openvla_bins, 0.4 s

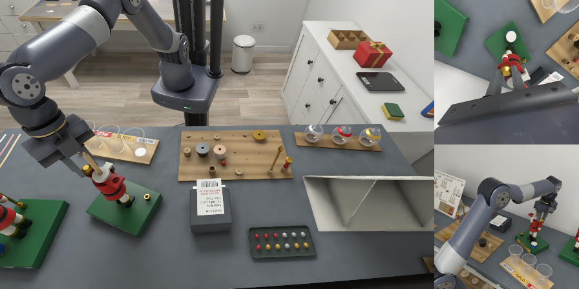R -316 56 505, 10 69 72, 59 -62 51, 23. Base. Camera 667, 3 -61 -79

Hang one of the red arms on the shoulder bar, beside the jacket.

128 128 128 128 128 128 86 128 128 128
